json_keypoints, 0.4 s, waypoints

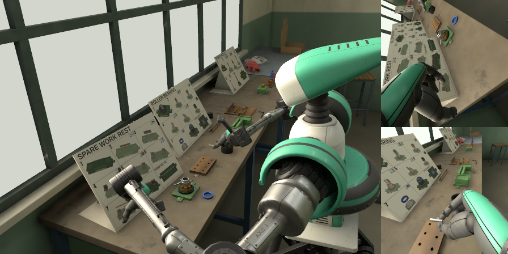R 442 -268 112, 70 -4 -72, 3 -100 8, 0, tips 15 36 124, 17 54 126, 6 44 69, -10 41 61, -21 40 55. L 496 283 147, 42 7 -91, -2 100 6, 39, tips 15 -10 125, 15 -83 126, 6 -44 74, -10 -40 66, -22 -39 59. Base. Camera -14 896 782, 40 -81 -42, -90 -43 -3
{"right": {"points": [358.7, -263.4, 198.0, 441.9, -257.8, 111.0, 442.5, -277.7, 112.6], "thumb": [15.1, 36.3, 124.3], "index": [16.7, 54.4, 125.8], "middle": [6.1, 43.6, 68.7], "ring": [-9.8, 41.0, 60.8], "little": [-21.3, 40.2, 55.4]}, "left": {"points": [446.0, 274.7, 256.2, 495.3, 311.8, 149.2, 496.5, 253.3, 145.5], "thumb": [15.1, -9.8, 124.7], "index": [15.0, -83.3, 125.6], "middle": [6.1, -43.7, 74.1], "ring": [-10.0, -40.2, 66.2], "little": [-21.6, -39.5, 59.4]}, "base": [0.0, 0.0, 0.000]}

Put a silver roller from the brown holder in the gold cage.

{"right": {"points": [386.2, -201.9, 221.8, 447.1, -206.2, 118.0, 453.2, -224.2, 124.2], "thumb": [17.1, 41.3, 123.3], "index": [17.3, 50.2, 124.5], "middle": [6.0, 43.5, 69.2], "ring": [-9.8, 41.1, 60.5], "little": [-21.0, 40.3, 55.5]}, "left": {"points": [445.9, 274.9, 256.1, 495.3, 311.9, 149.0, 496.4, 253.4, 145.4], "thumb": [15.1, -9.9, 124.7], "index": [15.0, -84.0, 125.6], "middle": [6.1, -43.7, 74.2], "ring": [-10.1, -39.7, 65.5], "little": [-21.0, -39.6, 58.8]}, "base": [0.2, 0.1, 0.000]}
